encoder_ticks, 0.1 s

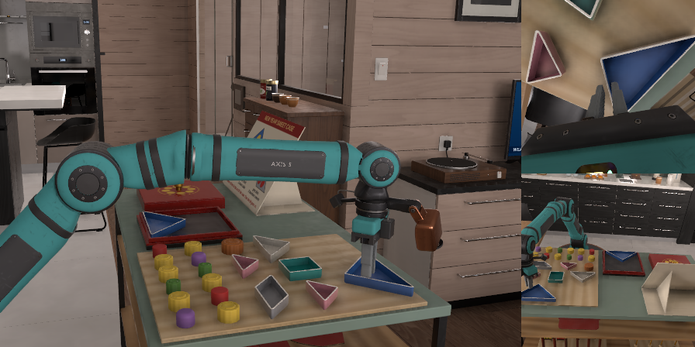R joints -1 37 56 0 87 35, 1011 22 51, 0 0 -100, 55 83 0, 14. Camera 666 -1063 512, 10 97 -23, 99 -10 1
2033,2474,2680,2047,3038,2445,14

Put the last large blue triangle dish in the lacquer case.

2033,2473,2704,2047,3014,2445,14
